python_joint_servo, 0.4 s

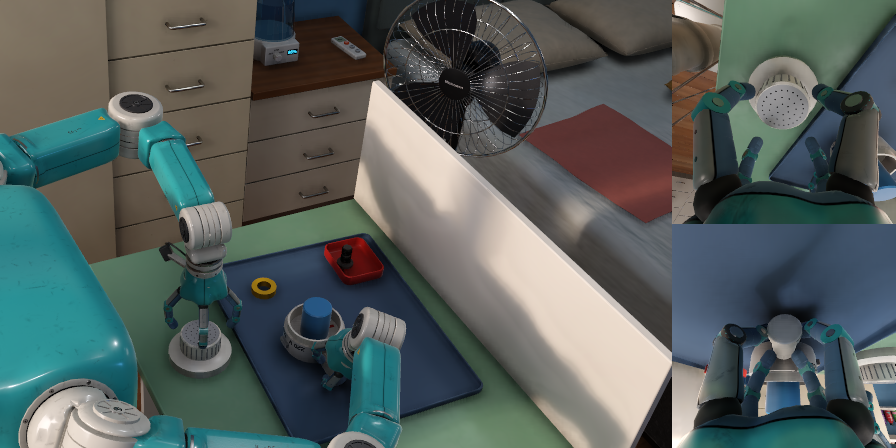R joints 67 39 -63 82 -88 62 99, 532 -77 831, 5 51 -86, -65 67 36, 32, tips 0 -23 123, 25 0 123, 0 22 122, -22 0 122. L joints 84 37 -75 117 -93 87 161, 350 71 882, 0 0 -100, 42 91 0, 81, tips 0 47 123, 48 0 123, 0 -47 123, -47 0 123. Torso joints 388. Base. Camera -166 -928 2002, 48 62 -62, 84 -53 12
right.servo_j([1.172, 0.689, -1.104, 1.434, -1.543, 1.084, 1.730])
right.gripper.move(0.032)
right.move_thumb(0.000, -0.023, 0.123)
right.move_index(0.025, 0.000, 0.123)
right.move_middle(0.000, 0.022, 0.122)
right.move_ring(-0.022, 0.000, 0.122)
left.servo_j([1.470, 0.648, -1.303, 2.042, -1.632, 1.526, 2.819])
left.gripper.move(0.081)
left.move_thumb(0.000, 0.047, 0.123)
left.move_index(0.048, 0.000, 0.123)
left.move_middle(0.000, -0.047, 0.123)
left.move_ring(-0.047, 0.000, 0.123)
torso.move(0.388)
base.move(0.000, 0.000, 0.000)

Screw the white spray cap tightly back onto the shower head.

right.servo_j([1.176, 0.685, -1.110, 1.431, -1.549, 1.088, 1.735])
right.gripper.move(0.017)
right.move_thumb(0.000, -0.003, 0.113)
right.move_index(-0.003, 0.000, 0.108)
right.move_middle(0.000, -0.004, 0.107)
right.move_ring(0.004, 0.000, 0.107)
left.servo_j([1.426, 0.629, -1.345, 2.037, -1.698, 1.495, 2.824])
left.move_thumb(0.000, 0.048, 0.123)
left.move_middle(0.000, -0.048, 0.123)
left.move_ring(-0.048, 0.000, 0.123)
